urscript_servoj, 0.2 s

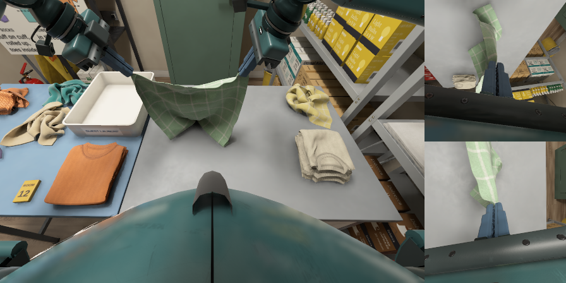R joints 105 38 -94 98 99 -69 -37, 519 -83 1105, 26 34 -90, 95 8 30, 2. L joints 95 59 -82 97 106 -72 -58, 521 221 1104, 26 -46 -85, 95 -3 30, 2. Torso joints 427. Base. Head 0 53. Camera 104 0 1347, 61 0 -79, 0 -100 0
servoj([1.8405, 0.6575, -1.6426, 1.7040, 1.7363, -1.1974, -0.6545]) # right
rq_move(251) # right
servoj([1.6500, 1.0286, -1.4272, 1.6935, 1.8487, -1.2611, -1.0092]) # left
rq_move(251) # left
set_torso([0.427])
set_base([0.000, 0.000, 0.0000])
set_head([0.0003, 0.9187])

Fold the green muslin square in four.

servoj([1.8742, 0.6414, -1.6279, 1.6587, 1.7650, -1.2287, -0.6431]) # right
rq_move(250) # right
servoj([1.6810, 1.0079, -1.4069, 1.6491, 1.8681, -1.2935, -0.9905]) # left
rq_move(255) # left
